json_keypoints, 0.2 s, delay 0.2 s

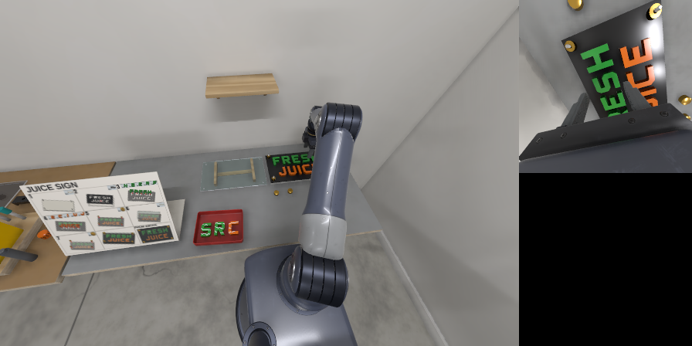R 637 -206 89, 2 0 -100, -100 5 -2, 66. Base. Head -8 52. Camera 16 142 749, 61 -9 -79, -14 -99 0
{"arm": {"points": [634.3, -205.0, 209.2, 680.3, -207.6, 90.3, 594.2, -203.4, 88.2]}, "base": [0.0, 0.0, 0.000], "head": [-0.139, 0.909]}

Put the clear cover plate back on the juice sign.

{"arm": {"points": [616.3, -188.1, 223.3, 677.0, -200.3, 108.9, 582.9, -167.4, 99.3]}, "base": [0.0, -0.1, 0.000], "head": [-0.138, 0.909]}
